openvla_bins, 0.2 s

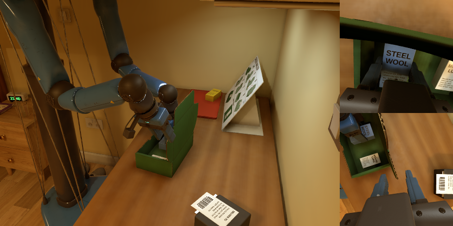R -15 74 859, 37 62 69, 83 12 -55, 38. L 11 125 1144, 8 90 44, -40 43 -81, 54. Base. Camera 679, 0 -88 -47

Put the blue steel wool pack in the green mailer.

128 128 128 128 128 128 104 128 129 128 128 130 129 187 128 128 128
